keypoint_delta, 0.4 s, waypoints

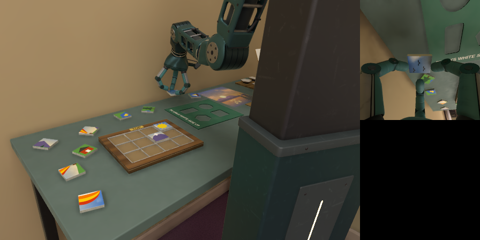R -25 318 962, -18 98 -7, -10 -9 -99, 41, tips 0 -34 139, 29 17 138, -17 10 132. Base. Camera 376, 2 42 91, 100 -4 0

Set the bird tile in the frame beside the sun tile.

R457490361496498479511501508t500511494i488493493m500500500 B500500500
